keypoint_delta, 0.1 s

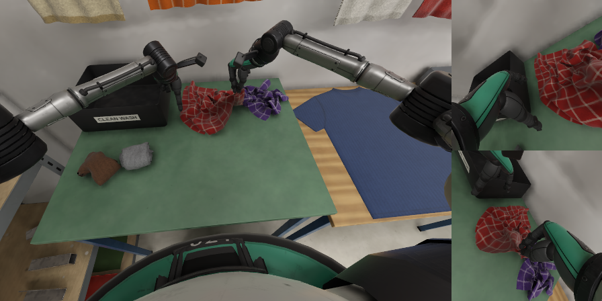R 43 394 531, 0 100 1, -64 -1 77, 0, tips 15 41 125, 25 50 125, 7 51 126, -10 42 57, -22 41 52. L -173 430 529, 0 100 0, 30 0 -95, 96, tips 15 12 123, 24 -106 124, 6 -106 125, -10 -40 66, -22 -39 60. Base. Head -9 54. Camera 1424, 0 82 57, 100 0 0

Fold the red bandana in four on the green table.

R502497500502500496496500503t501510497i498495498m499495498r500500500l500500500 L500500500499500500499500500t500499500i500500500m500500500r500500500l501500501 B500500500
